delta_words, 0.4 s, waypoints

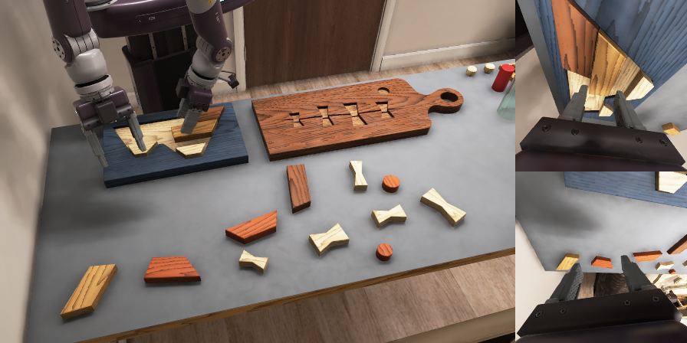R -279 645 623, 22 92 -33, 85 -1 53, 70. L -189 758 840, -40 91 -11, 27 0 -96, 49. Base. Camera 828, -1 75 66, 100 1 0

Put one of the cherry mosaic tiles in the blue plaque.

R right 24 down 27 near 47 tipnear 1 ccw 16 L right 52 up 35 away 5 ccw 14 B500500500
